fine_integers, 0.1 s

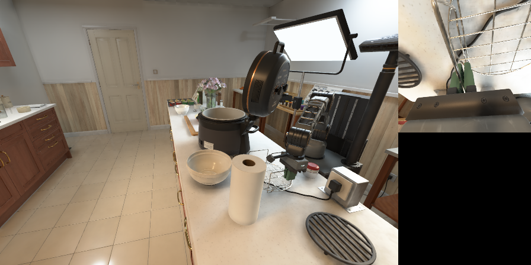R 526 281 77, 0 1 -100, -5 -100 -1, 4. Base. Camera 1064 742 545, -25 -88 -40, -96 28 -1
52629,28118,7693,-31339,818,21,389,0,0,0

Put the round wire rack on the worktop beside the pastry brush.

52540,28036,10408,-31380,825,-38,0,1,0,0
